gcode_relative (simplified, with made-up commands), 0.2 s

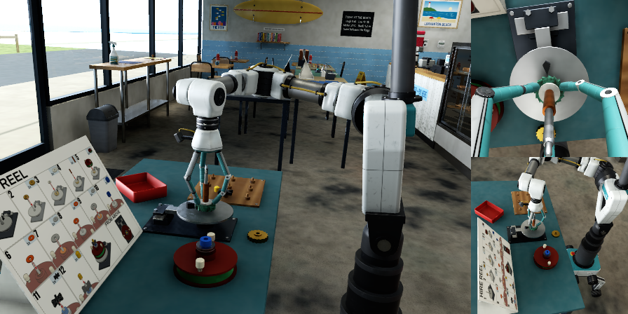R 484 45 90, 0 0 -100, -47 -88 0, 39, tips 0 -26 199, 23 13 200, -23 13 199. Base. Camera 105 1030 540, 28 -92 -29, -95 -30 5

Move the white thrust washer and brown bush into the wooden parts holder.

G91 G1 X-0.1 Y0.0 Z-3.2 A0.0 B0.0 C0.0 S39.9
